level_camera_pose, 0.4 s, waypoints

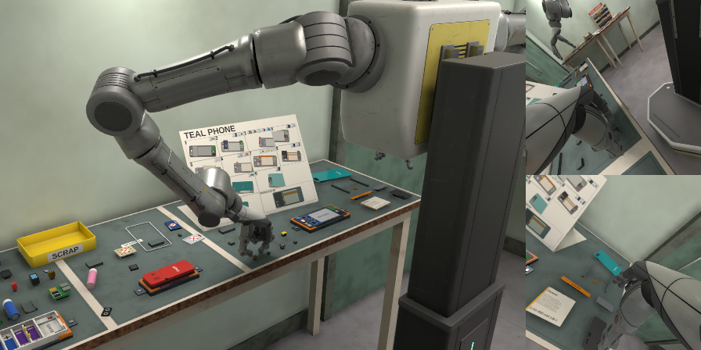R 444 566 1569, 0 100 0, -63 0 77, 104, tips 9 -10 133, 25 112 135, 7 113 135, -11 113 131. L -8 676 1147, 0 100 0, -84 0 -54, 6, tips 17 -34 123, 18 -67 124, 7 -47 80, -11 -43 71. Base. Camera 697, 1 37 93, 100 -2 0
R611642642500600500437500577104t500500500i500500500m500500500r500500500 L498669537500600500416500446006t500500500i500500500m500500500r500500500 B500500500

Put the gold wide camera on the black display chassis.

R611641642500600500436500577104 L498671537500600500416500446006m500500499
